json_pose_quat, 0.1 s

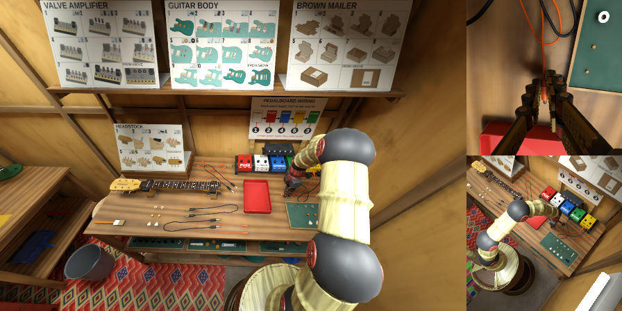R 546 -202 46, 0 0 -100, -100 -3 0, 9. Base. Camera 60 179 901, 70 -8 -71, -11 -99 0
{"arm": {"position": [0.546, -0.202, 0.046], "rotation": [0.001, -0.716, 0.698, -0.002], "gripper": 0.009}, "base": [0.000, 0.000, 0.000]}

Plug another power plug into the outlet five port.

{"arm": {"position": [0.561, -0.196, 0.093], "rotation": [0.001, -0.602, 0.799, -0.001], "gripper": 0.000}}
